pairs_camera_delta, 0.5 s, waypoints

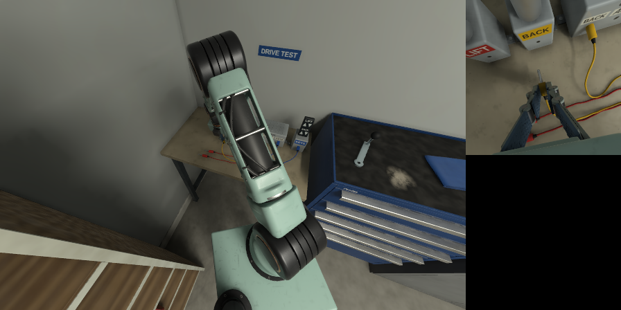R -49 -88 894, 10 38 92, 93 28 -22, 14. Camera 714, 0 -61 -79

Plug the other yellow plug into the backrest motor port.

position x=+24 y=-21 z=+18 rotation rx=+0.0 ry=+0.0 rz=-0.2 grip=-14
